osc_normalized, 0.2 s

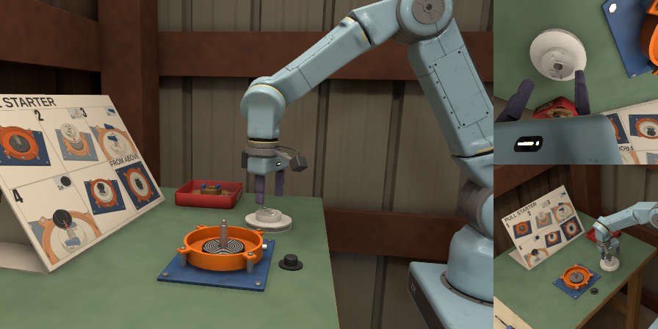R 526 42 68, 0 0 -100, 41 91 0, 70. Base. Camera 445 793 275, 15 -97 -18, -99 -15 3

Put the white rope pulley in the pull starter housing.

[-0.006, 0.008, -0.030, -0.005, -0.002, -0.011, -0.94, 0.000, 0.000, 0.000]
